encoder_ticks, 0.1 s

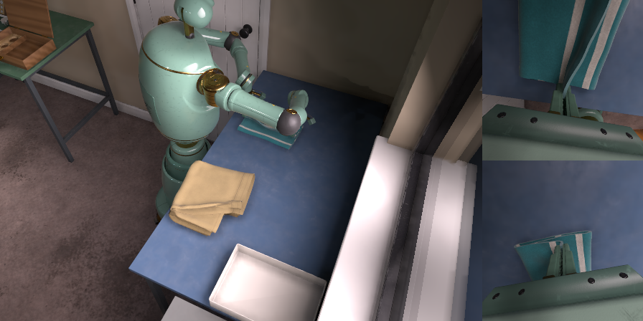R joints 105 68 -121 118 -122 79 -95, 403 -337 51, -1 0 -100, -84 -55 0, 3. L joints 79 -9 -98 102 105 -109 90, 275 -112 50, 0 0 -100, -84 -54 0, 3. Torso joints 297. Base. Camera -404 -1280 1338, 31 55 -77, 87 -49 0
3246,2824,672,3386,658,2950,967,3,2947,1946,936,3210,3247,805,3077,3,297,0,0,2048

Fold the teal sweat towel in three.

3248,2824,647,3385,656,2923,980,2,2932,1941,925,3202,3227,812,3074,0,298,0,0,2048
